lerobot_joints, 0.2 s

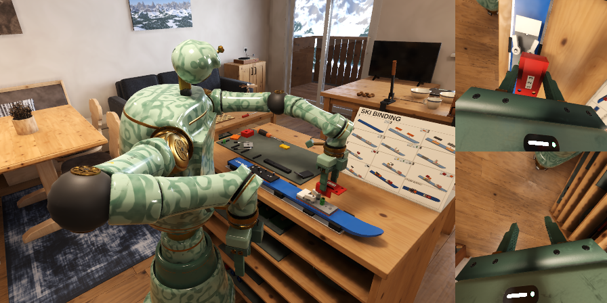R joints 32 108 -32 143 119 -86 79, 282 -372 129, 0 0 -100, 17 98 0, 54. L joints 100 2 -95 62 128 -105 47, 554 -8 117, -2 0 -100, 72 69 -2, 49. Torso joints 298. Base. Camera 321 -848 653, -12 89 -44, 99 11 -4
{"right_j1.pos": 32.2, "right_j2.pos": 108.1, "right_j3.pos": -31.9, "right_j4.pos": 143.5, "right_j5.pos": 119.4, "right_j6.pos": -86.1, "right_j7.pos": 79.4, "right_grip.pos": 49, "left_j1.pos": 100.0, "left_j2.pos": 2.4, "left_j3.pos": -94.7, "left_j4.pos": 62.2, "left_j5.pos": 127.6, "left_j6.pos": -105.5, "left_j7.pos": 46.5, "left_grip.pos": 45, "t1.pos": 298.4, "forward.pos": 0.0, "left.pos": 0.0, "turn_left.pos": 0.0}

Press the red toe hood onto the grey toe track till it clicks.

{"right_j1.pos": 32.2, "right_j2.pos": 108.0, "right_j3.pos": -31.8, "right_j4.pos": 143.5, "right_j5.pos": 119.4, "right_j6.pos": -86.1, "right_j7.pos": 79.5, "right_grip.pos": 49, "left_j1.pos": 98.8, "left_j2.pos": -1.4, "left_j3.pos": -94.5, "left_j4.pos": 56.1, "left_j5.pos": 126.1, "left_j6.pos": -104.5, "left_j7.pos": 45.3, "left_grip.pos": 36, "t1.pos": 298.4, "forward.pos": -0.1, "left.pos": 0.0, "turn_left.pos": 0.0}
